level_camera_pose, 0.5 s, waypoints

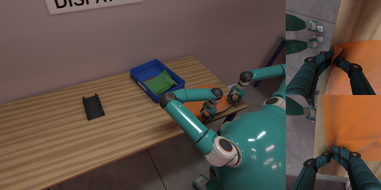R 653 940 841, 0 100 1, -60 0 80, 0, tips 0 -4 145, 12 2 146, -12 3 147. L 418 938 687, -1 100 0, -57 -1 82, 0, tips 0 5 147, 12 -6 147, -12 -5 148. Base. Camera 977, 1 72 69, 100 -1 0
R663735460500600501440500580000t500500500i500500500m500500500 L605734422499600500443499582000t500500500i500500500m500500500 B500500500

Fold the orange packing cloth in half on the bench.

R665737458500600500444501583001t500512494i500489495m500489495 L606737419500600500443500582000t500483491i500512495m500514494 B501500500
